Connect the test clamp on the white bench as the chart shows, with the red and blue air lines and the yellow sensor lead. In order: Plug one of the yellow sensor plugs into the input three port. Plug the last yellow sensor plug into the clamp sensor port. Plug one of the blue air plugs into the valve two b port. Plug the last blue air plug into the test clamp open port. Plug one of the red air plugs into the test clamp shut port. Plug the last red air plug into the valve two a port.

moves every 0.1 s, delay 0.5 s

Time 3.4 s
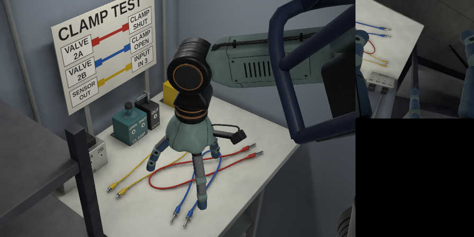C538 R506652395499600500431499427142t500418647i571541647m429541647e591579376

hold
B502498500
B506493500
B512486500
B518479500
B522473500
B525469500
B527468500
B528467500
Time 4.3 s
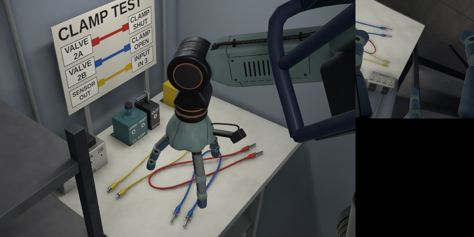C538 R507652398499600500431500427142t500418647i571541647m429541647e591579380

B527468500
B524471500
B521475500
B516481500
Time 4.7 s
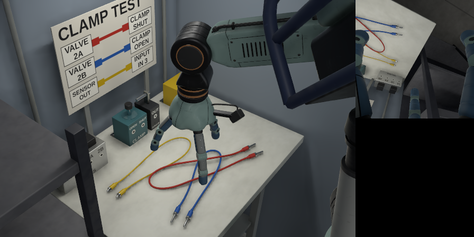C538 R508652416499600500431499427142t500418647i571541647m429541647e592579396

B510488500
B505495500
hold
hold
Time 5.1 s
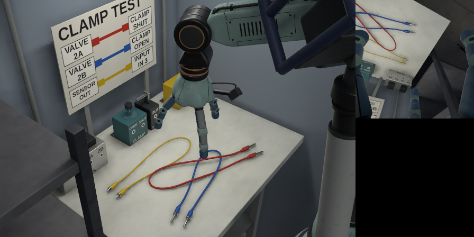C538 R509652433499600500431499427142t500418647i571541647m429541647e593579413

hold
hold
hold
hold
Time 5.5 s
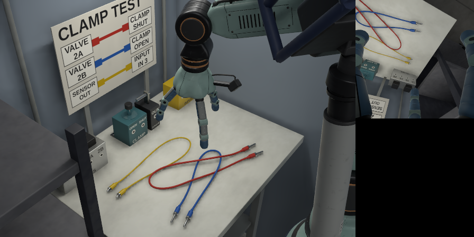C538 R509652438499600500431499427142t500418647i571541647m429541647e593579418

hold
hold
hold
hold
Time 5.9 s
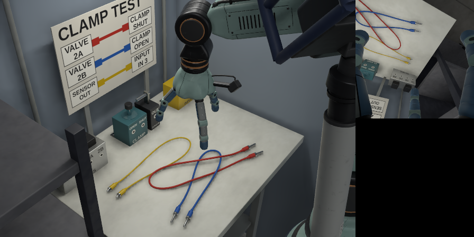C538 R509652437499600500431499427142t500418647i571541647m429541647e593579418

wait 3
R496508503500498500500t500503500i497498500m503498500
R491517507500496500500t500512500i490494500m510494500
R486526511500494500500i490494500m510494500
R482534513500493500500t500510499i491495499m509495499
R479541515500491500500t500506500i491495500m509495500
R476545518500490500500t500505500i490495500m510495500
R476545519500489500500t500505500i490494500m510494500
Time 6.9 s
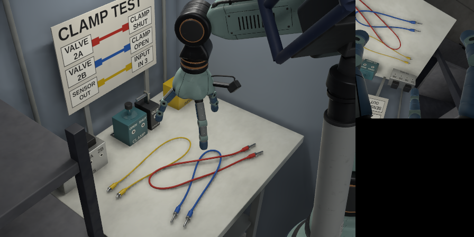C538 R508654438499600500433499426142t500420647i569539647m432539647e591579418

R476546519501489501500t500507500i490494500m510494500
R476546518501489501500t500508500i490494500m510494500
R475547518500489501500t500508500i490494499m510494499
R474547519500490501500t500508500i490494495m510494495
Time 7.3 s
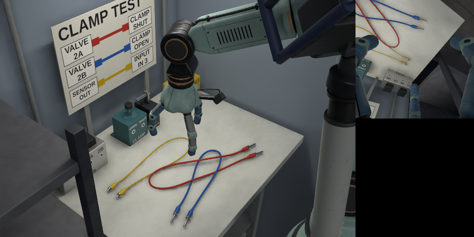C538 R499670444500600499442500418114t500434647i556532647m444532647e577581423

R475547519501490501500t500509500i490494491m510494491
R476546518501489501500t500509500i488493488m512493488
R476546518501489501500t500511496i490494491m510494491
R476544517500490501500t500512491i491495495m509495495
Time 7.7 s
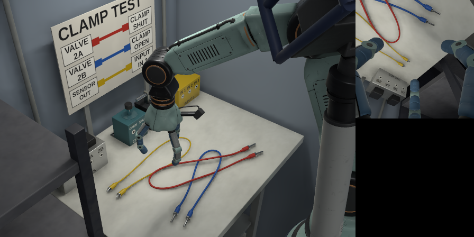C538 R488690452500600499457500410089t500442647i543525647m457525647e559589429

R477541516500491501500t500512488i492495498m508495498
R482534514501492501500t500512490i494497499m506497499
R486526511501494501500t500509494i496498499m504498499
R490518507500496501500t500507498
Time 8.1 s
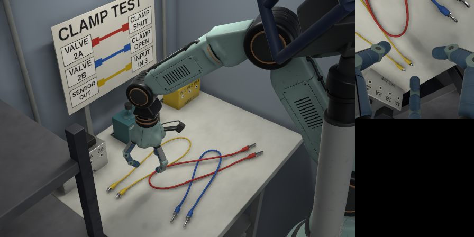C538 R477711460501600500472500404059t500453647i529516636m471516636e542601437

R494511504500497501500t500505500
R497505502t500505500
Rt500505500
Rt500504499i497498499m503498499
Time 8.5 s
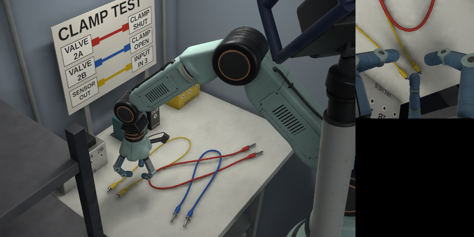C538 R468728467501600500485500401035t500470634i520511633m480511633e532613442

Rt500500499i499500500m501500500
R499500499t500500499i498499499m502499499
R494503497t500499500i501500500m499500500
R488507494t500498500i503501500m497501500
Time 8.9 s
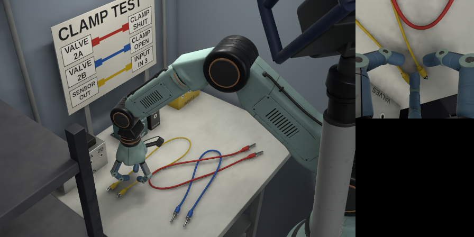C538 R466732468500600500489500401029t500477633i519511632m481511632e530616443

R484511491501500499500t500497501i504502501m496502501
R484514490
R489516493
R495515498t500499500i501501500m499501500
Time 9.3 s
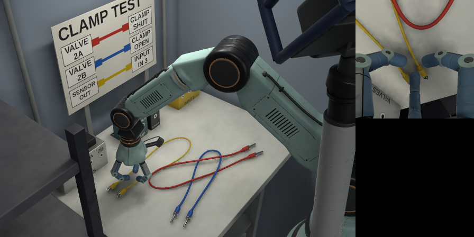C538 R465732468500600500489500401025t500478632i517510632m483510632e529617443

R499511500
R500507500
R500503500
R500501500
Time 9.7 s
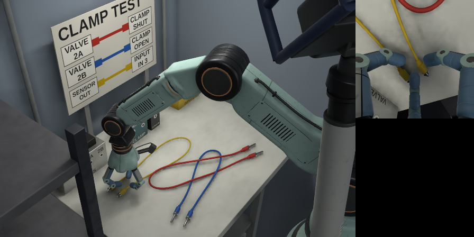C538 R459737464501600500489501401032t500476633i521512632m479512632e524623442

hold
hold
R500501500500502500500t500505500i496498500m504498500
R500501500500505500500
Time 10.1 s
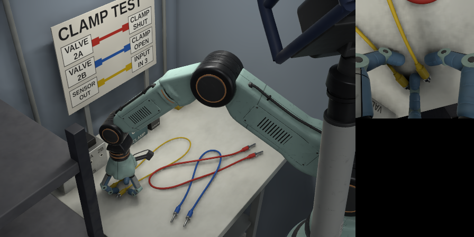C538 R458742464501600500489501401033t500475632i521512632m479512632e523625442

R500501500500506500500t500505500i496498500
R500501500500506500500t500503500i496498500m503498500
Rt500503501i496498501m503498501
Ri496498501m503498501
Rt500503500i496498500m503498500
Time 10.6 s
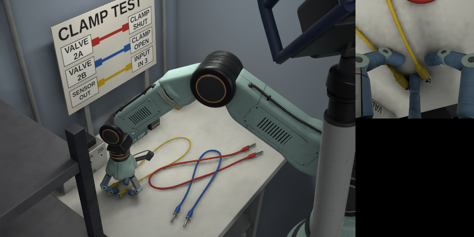C538 R458742464500600500485501401027t500479632i519511632m481511632e523625442

Rt500504500i496497500m504497500
Rt500504500i501500500m500500501
Rt500504500i501501500m499501500
Rt500504500m499501500
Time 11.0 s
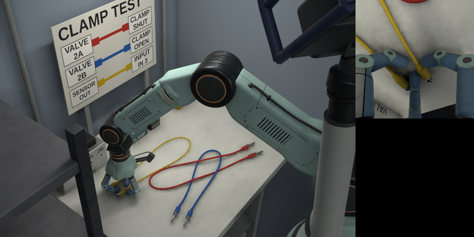C538 R458742464500600500480500402020t500482633i515509632m484509632e523625442

Rt500504500
Rt500504500
Rt500504500
Rt500505500
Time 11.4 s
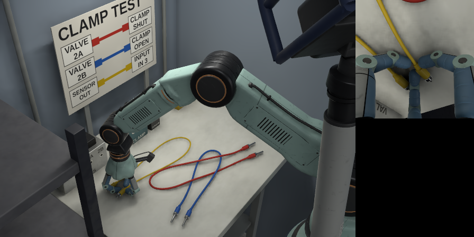C538 R458742464500600500480500402014t500487633i514507633m486508633e523625442

hold
Rt500505500
Rt500505500
Rt500503498i496497498m504498498
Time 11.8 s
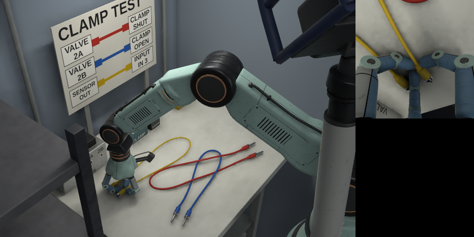C538 R458742464500600500480500402012t500491632i514508632m485508632e523625442

Rt500509492i486491490m514492490
R500497499t500515486i478486481m522488482
R500491500t500516486i478486480m519489483
R500485500t500512491i484489487m514492489
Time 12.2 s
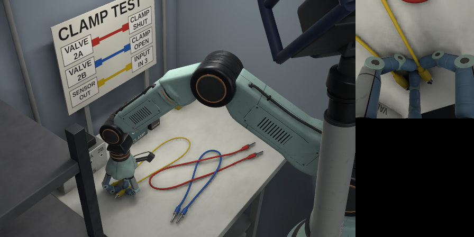C538 R458742464500600500480500402009t500496633i514509633m485508632e523625442

R500482500
R500480500
R500481500
R500488500
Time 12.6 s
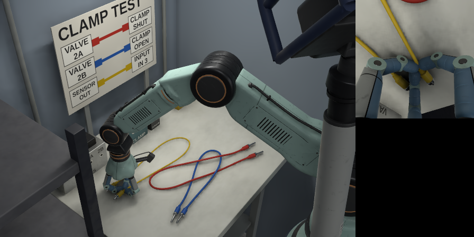C538 R458741464500600500480500402001t500499630i511508631m491505629e523624442

Ri484488487
hold
hold
R504493505500502500500
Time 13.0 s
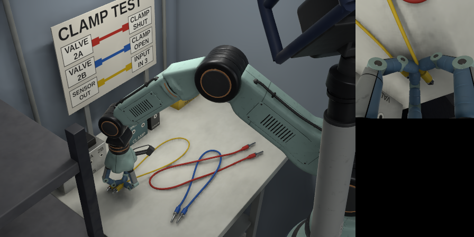C538 R458733464500600500480501402001t500499631i511508631m491505630e526619441

R508486511500505500500
R515483520500509500500
R521484529501512500500
R526488537502515500500
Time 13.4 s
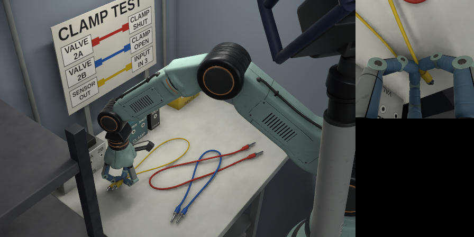C538 R458731464500600500480500402001t500499631i511508631m491505630e526619441

R530492542502518500500
R532494545501519500500
R533496545501518500500
R532497544502518500500
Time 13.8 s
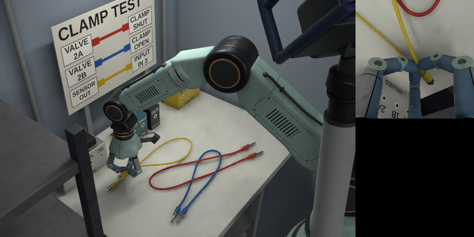C538 R464724472500600501468501405000t500499631i511508631m491505630e532614444

R532498544502519500500
R532499544502519500500
R532499544502518500500
R532499545502518500500
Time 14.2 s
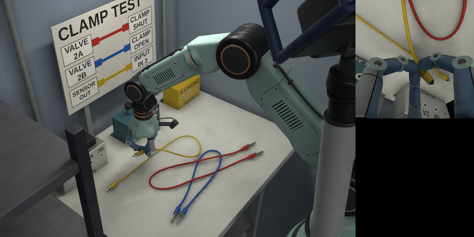C538 R478721492500600503443502418000t500499631i511508631m491505630e539611451

R532500545502519501500
R532500545502519501500
R532501545502518501500
R532501544503518501500
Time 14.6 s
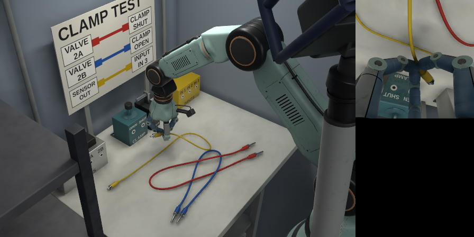C538 R492721512500600505422503438000t500499631i511508631m491505630e545612459

R532501544503519501500
R532500545502519501500
R532502545502518501500
R532503545502518501500
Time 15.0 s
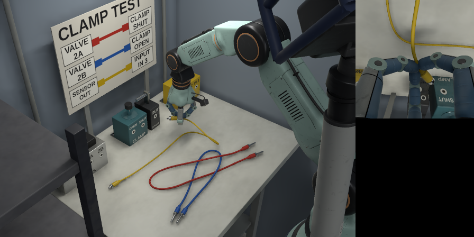C538 R506721533500600507407503462000t500499631i511508631m491505630e551615469

R531504544502518502500
R530507542503517502500t500513490i482488485m515491487
R526511538503516501500t500514488i480487483m517490485
R512515530502511501500t500516486i478486480m519489482
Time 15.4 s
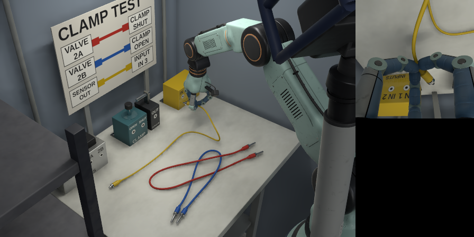C538 R520721553501600509400502490000t500499631i511508631m491505630e557622478

R499516522501505501500t500517485i478485478m520488481
R494512514501502500500t500515487i479486481m519489483
R494506507t500513489i482487484m517490486
Rt500511491i485489487m514491488
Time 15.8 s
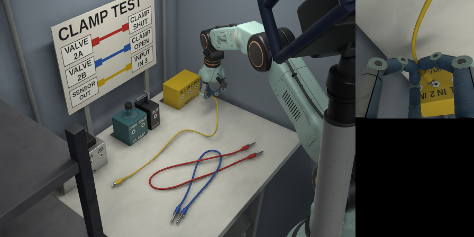C538 R532724572501599511401499517000t500500631i511508631m491505630e563634489

R499501500
hold
hold
hold
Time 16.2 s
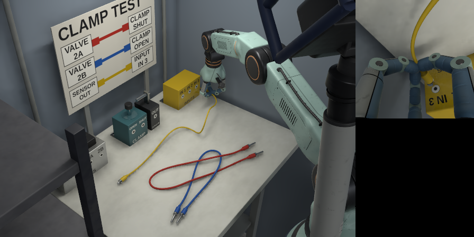C538 R531729579501599512402499522000t500501630i509507631m492506630e562646493

hold
hold
hold
hold
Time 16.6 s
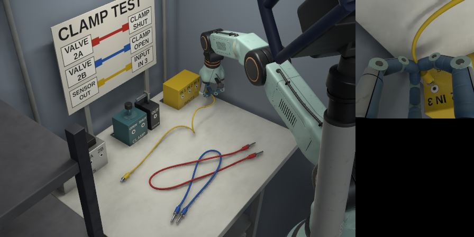C538 R531729579501599512402499522000t500500631i509507631m491506630e562646493

hold
hold
hold
hold
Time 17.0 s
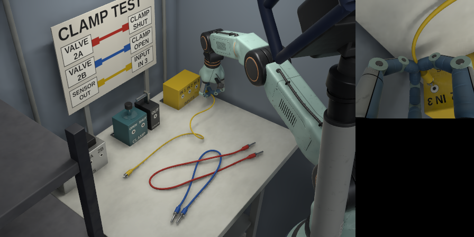C538 R531729579501599512402499522000t500500631i509507631m491506630e562646493

hold
hold
hold
hold
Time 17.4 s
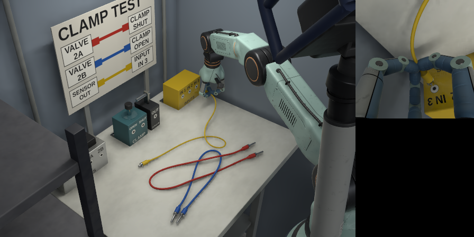C538 R531729579501599512402499522000t500500631i509507631m491506630e562646493

hold
hold
hold
hold
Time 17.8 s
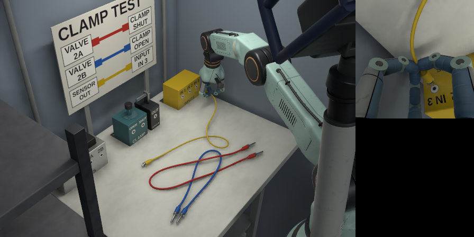C538 R531729579501599512402499522000t500500631i509507631m491506630e562646493

hold
hold
Rt500512490i483489485m516490487
Rt500512491i484490486m515491488
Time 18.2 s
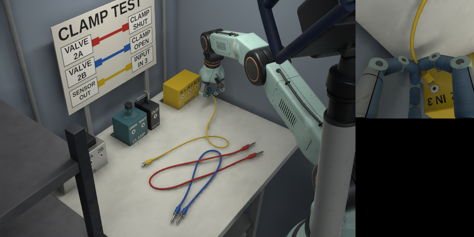C538 R531729579501599512402499522000t500500631i509507631m491506630e562646493

hold
hold
hold
hold
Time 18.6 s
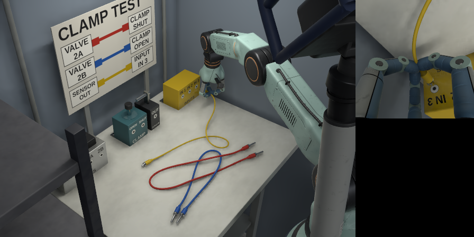C538 R531729579501599512402499522000t500500631i509506631m491505630e562646493

hold
hold
hold
hold
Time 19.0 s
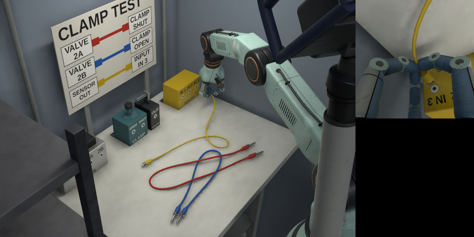C538 R531729579501599512402499522000t500501631i509507632m491506630e562646493

hold
hold
Rt500512490i483489485m516490487
Rt500513489i483488484m516490486
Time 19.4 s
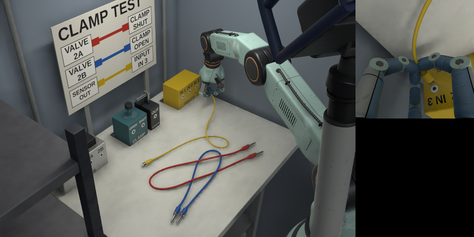C538 R531729579501599512402499522000t500501631i509507632m491506630e562646493

R499500502500501499500i482488484m517490486
R498500504501501497500i482488483m517489485
R498500505502501496500t500514489
R497500504503501495500t500514488i481488482m518489484
R497500504
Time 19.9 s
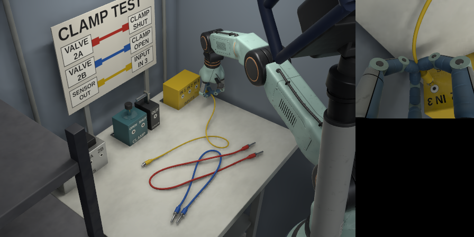C538 R531729579501599512402499522000t500501631i509507632m491506630e562646493

R496500504t500515487i480487481m519488483
R496501504501501500500
R496502505501501501500i480486480m519488482
R495501505503503503500t500516486i479486479m520488481
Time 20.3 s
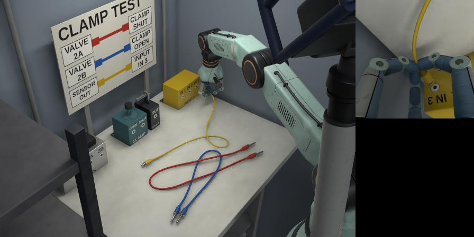C538 R530729580506599514403502523000t500501631i509507632m491506630e560650493

R494500504504505506500m520487481
R493497504505505507500t500517485i478486478m521487480
R492498504505505506500
R490499506503503505500i477486477m520488479
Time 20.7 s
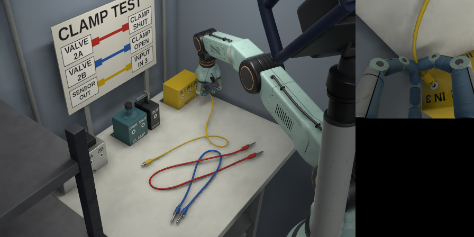C538 R528730582508598516403504524000t500501631i509507632m491506631e559655494

R488499508
R489500508m520489478
R488499507
Rt500519484
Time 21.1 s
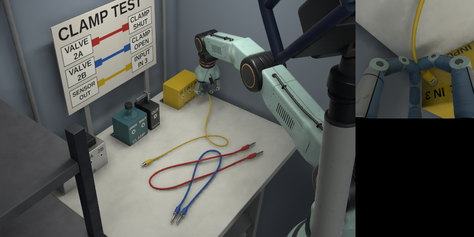C538 R527730583501598521405495531000t500501631i509506632m493504631e560648493

R489500505501500500500
R491500503
R494499501
R498500499
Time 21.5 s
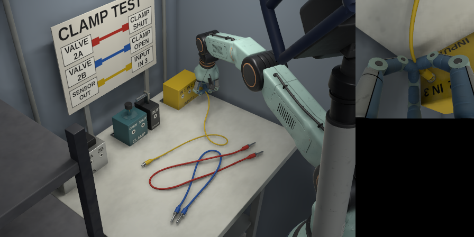C538 R525730585499598522406491532000t500499632i509503632m493501631e560652494

R501500499
R501500499
hold
Rm521489477
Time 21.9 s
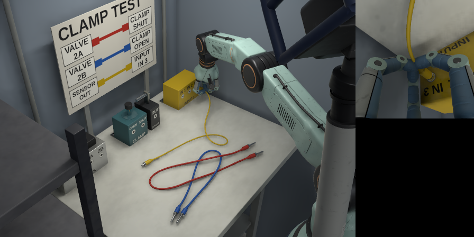C538 R525730585499597523406491532000t500498632i509502632m493501631e560649493

hold
Ri476487476
Rt500513487i480490481m517491482
R500500499t500498496i493497492m505498493
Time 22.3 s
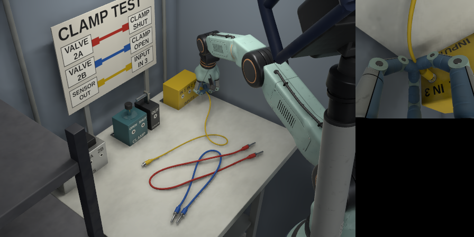C538 R526730584499597523406491532000t500500632i509504632m493503632e560647493

Rt500483501i506504499m492506499
Rt500482501i509507501m489508502
R502499499t500478503i509508502m490509503
R503498498t500489501i508506502
R503498498t500497501i503502501
R503497498t500501500i500499500
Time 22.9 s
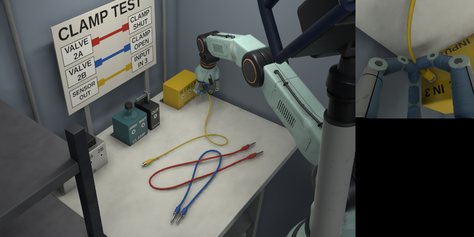C538 R526730584499597523406491532000t500497630i511504630m492502629e560647492

R503492497t500502500
R503488497
R501487492499497499500i499500500
R497489485499494498500
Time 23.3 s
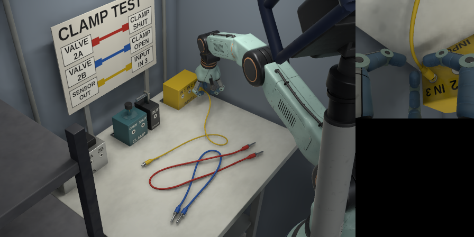C538 R527729584499597523406491532028t500477633i520512633m482510633e561645492

R491490475498489498500
R485491466497484497500
R480493459497479495500
R475495453496476495500
